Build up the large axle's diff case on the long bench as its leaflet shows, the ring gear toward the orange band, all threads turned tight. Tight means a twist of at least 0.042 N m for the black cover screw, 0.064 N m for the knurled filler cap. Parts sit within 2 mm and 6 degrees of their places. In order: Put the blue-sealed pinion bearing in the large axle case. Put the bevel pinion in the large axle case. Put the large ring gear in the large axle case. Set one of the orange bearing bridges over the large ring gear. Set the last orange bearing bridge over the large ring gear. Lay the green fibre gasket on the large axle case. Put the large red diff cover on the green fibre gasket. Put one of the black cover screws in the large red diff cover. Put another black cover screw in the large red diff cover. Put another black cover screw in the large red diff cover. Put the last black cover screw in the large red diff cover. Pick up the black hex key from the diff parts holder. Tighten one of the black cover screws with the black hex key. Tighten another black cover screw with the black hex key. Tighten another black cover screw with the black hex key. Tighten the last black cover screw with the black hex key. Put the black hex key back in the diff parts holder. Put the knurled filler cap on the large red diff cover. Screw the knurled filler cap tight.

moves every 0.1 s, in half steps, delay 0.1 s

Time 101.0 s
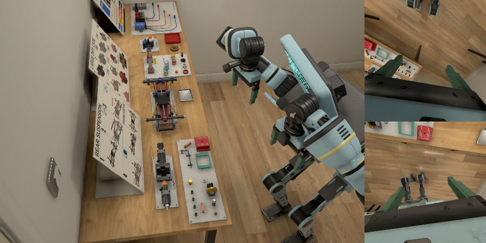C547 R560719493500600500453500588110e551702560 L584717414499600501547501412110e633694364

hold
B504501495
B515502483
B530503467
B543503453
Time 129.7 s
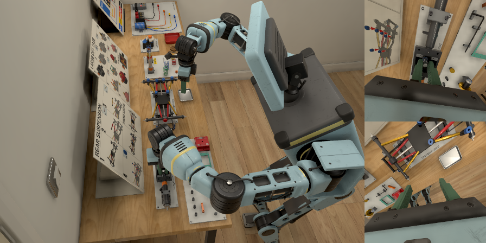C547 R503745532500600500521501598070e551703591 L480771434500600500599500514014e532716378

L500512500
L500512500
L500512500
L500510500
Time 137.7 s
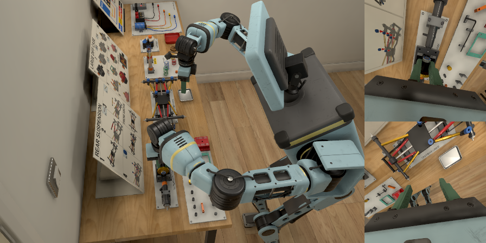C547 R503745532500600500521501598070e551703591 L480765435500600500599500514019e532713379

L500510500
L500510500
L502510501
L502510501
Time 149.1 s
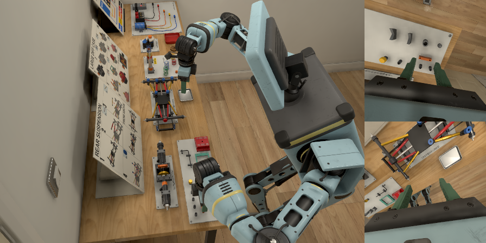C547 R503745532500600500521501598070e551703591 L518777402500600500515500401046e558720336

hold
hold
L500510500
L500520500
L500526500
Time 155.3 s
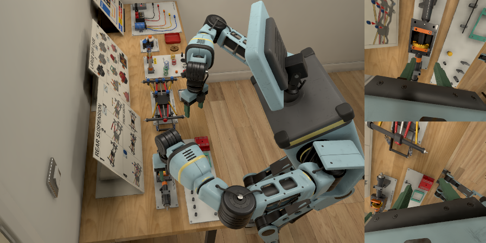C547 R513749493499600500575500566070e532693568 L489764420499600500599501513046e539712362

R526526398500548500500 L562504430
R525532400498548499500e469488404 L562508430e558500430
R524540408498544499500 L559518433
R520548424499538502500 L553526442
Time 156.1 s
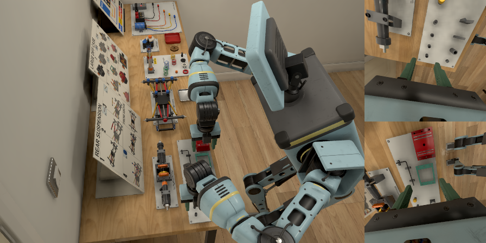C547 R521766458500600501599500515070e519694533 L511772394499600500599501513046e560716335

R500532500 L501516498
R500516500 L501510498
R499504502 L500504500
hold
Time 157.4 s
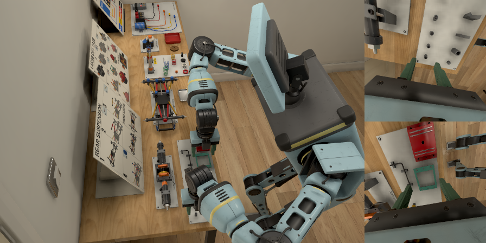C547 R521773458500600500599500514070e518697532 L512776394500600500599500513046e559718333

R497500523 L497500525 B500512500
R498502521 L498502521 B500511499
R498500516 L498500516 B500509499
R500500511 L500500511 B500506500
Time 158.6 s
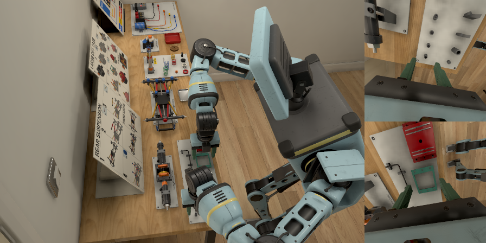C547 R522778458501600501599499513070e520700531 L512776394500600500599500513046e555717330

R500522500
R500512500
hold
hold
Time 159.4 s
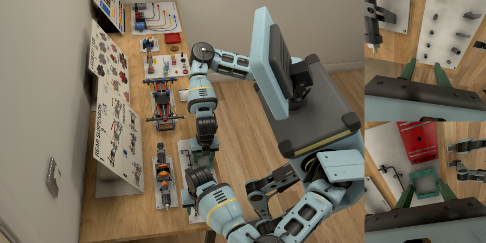C547 R522784458501600501599499512059e519703531 L512776394500600500599500513046e555717330

hold
R500496500
R500488500500500500494
R496470499
R491446494
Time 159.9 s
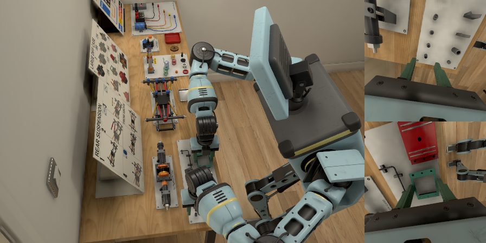C547 R522783458501600501599499512059e519703531 L512776394500600500599500513046e555717330

R479434487e508464497
R465440480e506468491
R449452471e500484478
R431466462e495496464
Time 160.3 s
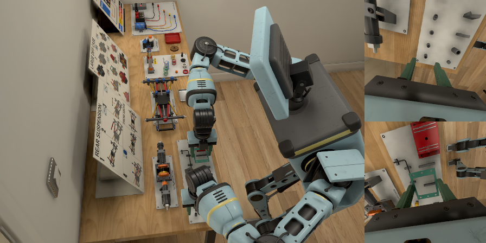C547 R517770456501600500599499513059e520696530 L512776394499600500599501513046e555717330

R419478455e492502449
R412488450
R409496448
R407500448
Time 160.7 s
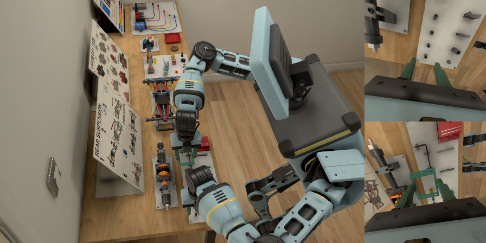C547 R501764446502600500599498513059e519697520 L512776394499600500599501513046e555717330

R418502452
R437502464
R459502477500500504500
R480500490
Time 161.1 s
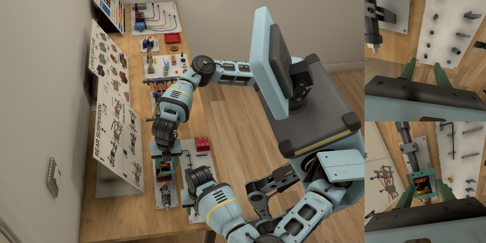C547 R483764437502600500599498513059e518702504 L512776394500600500599500513046e555717330

R493500497
R496500499
hold
hold
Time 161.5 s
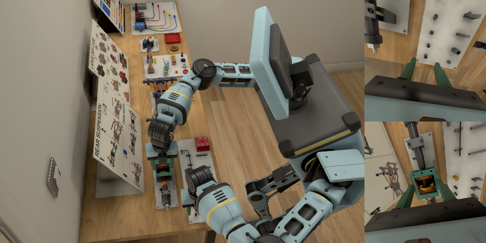C547 R481764435501600500599499513059e518703502 L512776394500600500599500513046e555717330

hold
R500502500
R503506499
R503510497499500497500
R501510496
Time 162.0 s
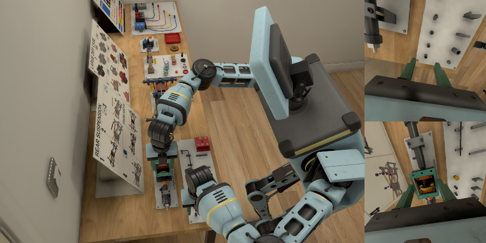C547 R481765435501600500599499513059e518703502 L512776394500600500599500513046e555717330

R501510496
R501510498
R500510500
R499508502
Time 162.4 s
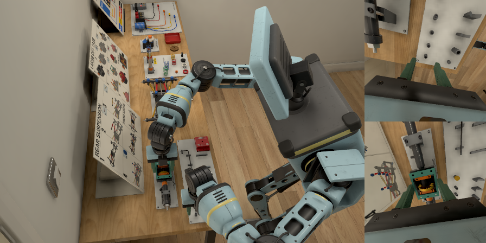C547 R481767434502600500599498513059e518705501 L512776394500600500599500513046e555717330

R499510502
R500510500
R500508500
hold
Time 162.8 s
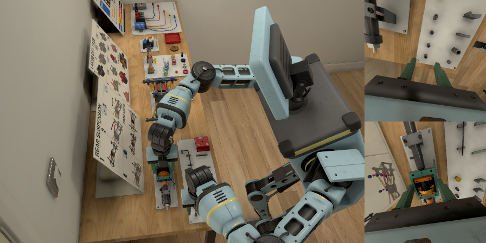C547 R481769435502600500599498513059e518706501 L512776394500600500599500513046e555717330

hold
R500502500500498500510
R500502500500500500509
R500502500501500498500
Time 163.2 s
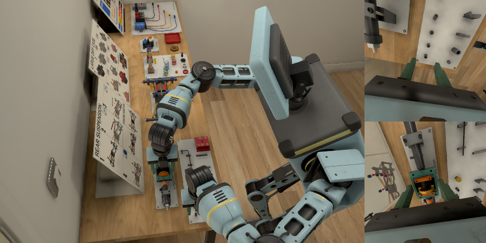C547 R481770435501600500599499513069e518706502 L512776394500600500599500513046e555717330

hold
R501492498
R500480500
R506474507
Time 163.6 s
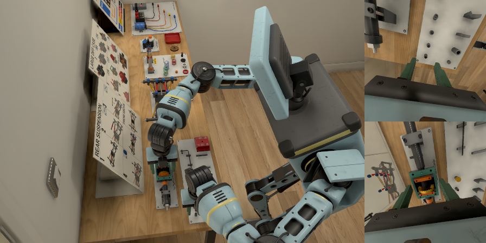C547 R481769434502600500599498513068e518706501 L512776394500600500599500513046e555717330

R516480519
R530486538
R548490558e501470578
R560494571500500500500
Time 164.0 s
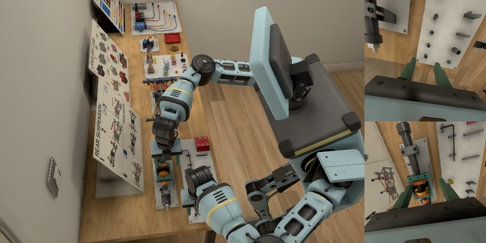C547 R486764440502600500599499513068e518702508 L512776394500600500599500513046e555717330

R565496575
R565498575
R565500575
R563502575
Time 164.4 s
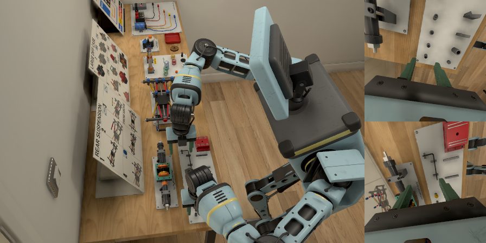C547 R500764457501600500599499513068e520697528 L512776394499600500599500513046e555717330

R565504575e526488579
R563510575
R562518572
R555528563
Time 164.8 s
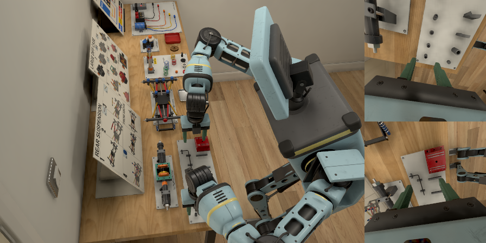C547 R514765473500600500599500513068e525695545 L512776394499600500599500513046e555717330

R540536546
R525534529
R512526513
R505518504
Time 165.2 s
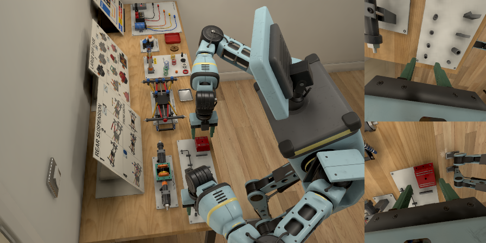C547 R522772482501600500599499513068e530699556 L512776394500600500599500513046e555717330

R501512503
hold
R500502500
hold
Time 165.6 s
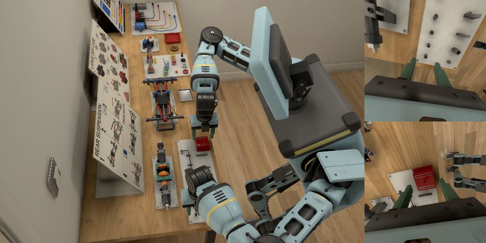C547 R522774482501600500599499513068e529700556 L512776394500600500599500513046e555717330

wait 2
R500512500497500501500
R500522500
R500530500497500501500e497510497
R498532499
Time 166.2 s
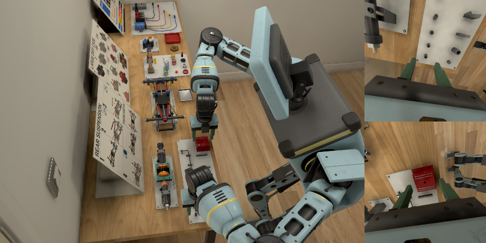C547 R522777482500600499599500513068e529702556 L512776394500600500599500513046e555717330

R498528499
R500520500
R500510500
hold
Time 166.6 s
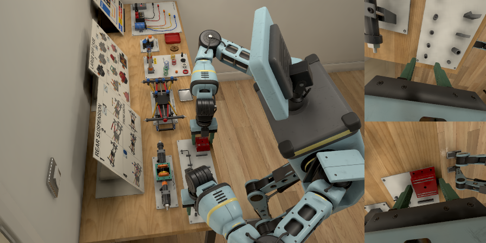C547 R522783482500600499599500513068e528704556 L512776394499600500599500513046e555717330

hold
R500500500
hold
R500500500500500500477
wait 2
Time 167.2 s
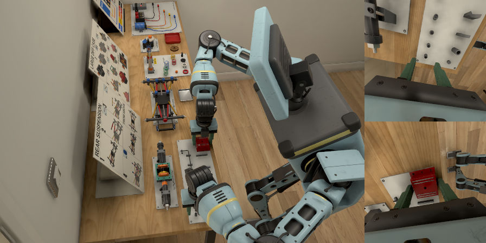C547 R522783482500600499599500513057e528705556 L512776394500600500599500513046e555717330

hold
R500496500
R500488500
R497470497
R494448493
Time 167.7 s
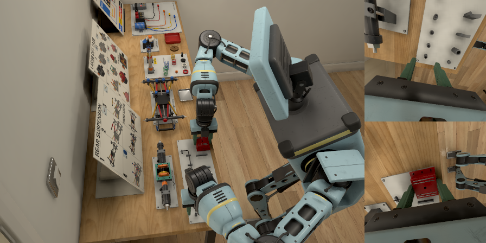C547 R522782482500600499599500513055e528704556 L512776394500600500599500513046e555717330

R486438486
R476440473
R466448461e488470461
R457458451e482474448
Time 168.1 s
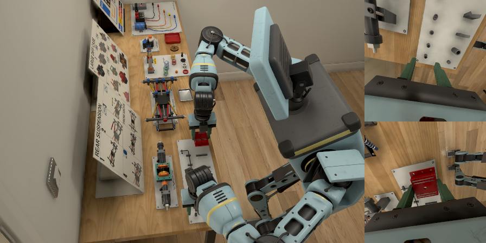C547 R519770479500600498599500513055e529699554 L512776394500600500599500513046e555717330

R450468441e478482437
R442478434
R438486428
R439494426
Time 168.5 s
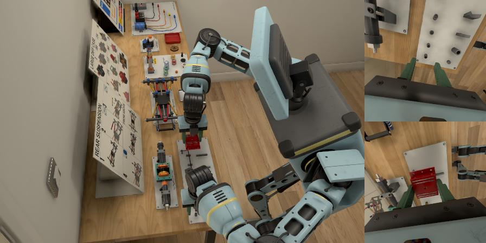C547 R508763466501600499599499513055e524695541 L512776394499600500599500513046e555717330

R439498426502500501500
R438500428
R438502428
R438502428
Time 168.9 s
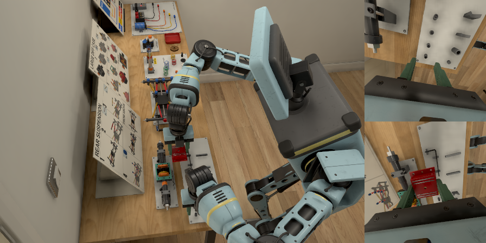C547 R494762450502600500599499513055e519697522 L512776394500600500599500513046e555717330

R446500435
R459500451
R473500470
R484500485
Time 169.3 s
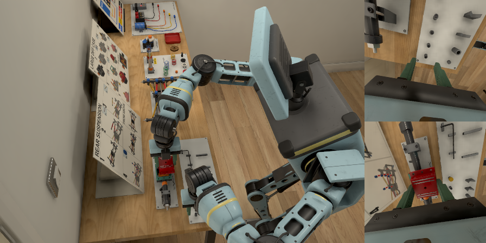C547 R483762436502600499599498513055e518701505 L512776394500600500599500513046e555717330

R493500495
hold
R500500500
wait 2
R500502500
R500506500498500499500
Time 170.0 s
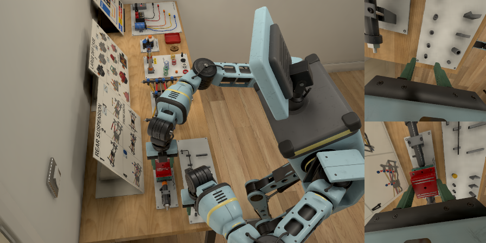C547 R481762434501600499599499513055e518702502 L512776394500600500599500513046e555717330

R500508500
R500510500497500501500
R500510500
R502510501
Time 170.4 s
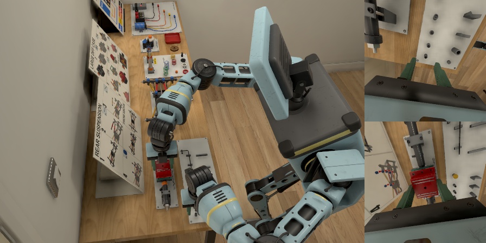C547 R481764434501600498599499513055e518703502 L512776394500600500599500513046e555717330

R500508500
R500508500
R500510500
R500510500
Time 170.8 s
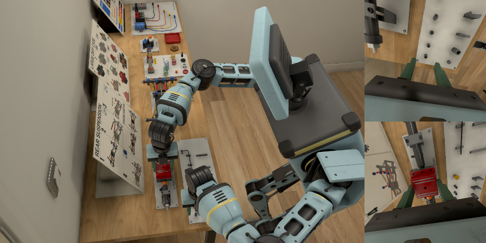C547 R481766434501600498599499513055e518704503 L512776394500600500599500513046e555717330

R500508500
hold
hold
R500500500
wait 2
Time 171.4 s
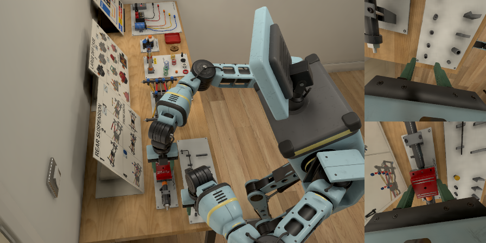C547 R481767434501600498599499513055e518705503 L512776394500600500599500513046e555717330

hold
R500500500500500500511 L500500500500500500469
hold
hold
hold
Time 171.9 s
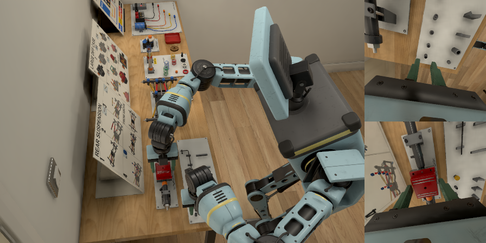C547 R481767434501600498599499513066e518705503 L512776394500600500599500513021e555717330

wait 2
R500498500
R500492500
R500474500
R499442502500498500500
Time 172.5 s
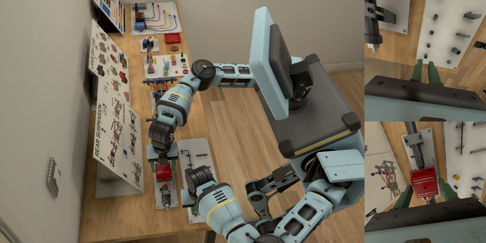C547 R481766434501600498599499513066e518704503 L512776394500600500599500513015e555717330

R500416504
R503404510500496500500
R505402515499494502500
R508402523499490502500
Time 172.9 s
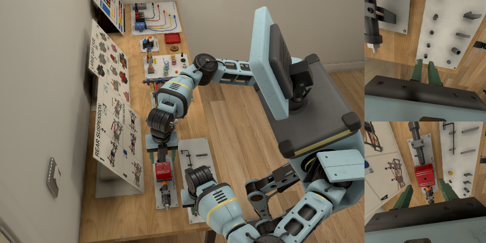C547 R481750435501600498599500515066e519697504 L512776394500600500599500513015e555717330

R509404532500486504500
R512408541500482504500
R516416552498476506500
R518426563497470507500e518460569
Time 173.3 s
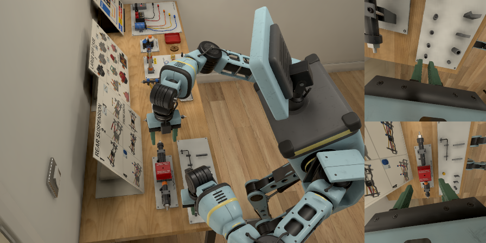C547 R483729442498600497597503525066e522687510 L512776394500600500599500513015e555717330

R522438574499466508500
R526452581499464508500
R527466588498460510500
R528480593498458510500
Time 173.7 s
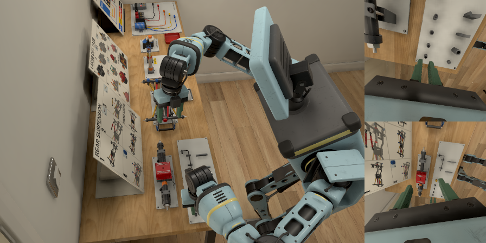C547 R488715458492599494587510548066e526680528 L512776394500600500599500513015e555717330

R528490593496456509500
R529498595496456509500
R529502595498456510500e542528601
R529502594498456510500e548528595 L500504500
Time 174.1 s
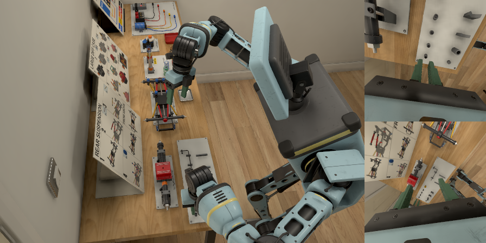C547 R495712478486598487565519573066e533684551 L512776394500600500599500513015e555717330

R529500594498456510500 L500510500
R527502595498456510500 L499516502
R525502588498460510500 L499518502
R520502568497468507500 L499518502
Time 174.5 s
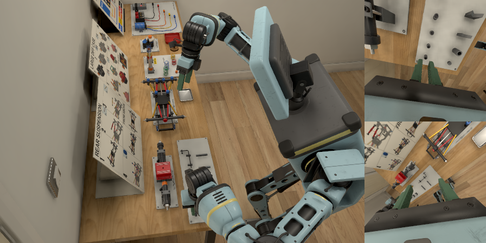C547 R501712499483596480535525590066e544692571 L512778394500600500599500513015e555718330

R515500545499478504500 L500516500500498500500
R506500522 L501512498
R501500509502496501500 L499508497
hold
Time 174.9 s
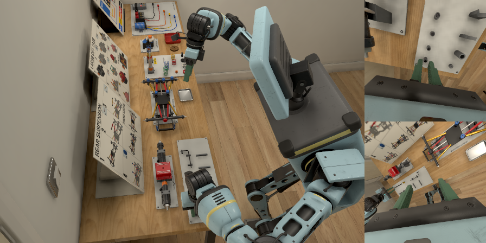C547 R505712510482595476518528594066e552697579 L512781394500600500599500514015e555720330

L500502500
hold
hold
L500500500500500500485
hold
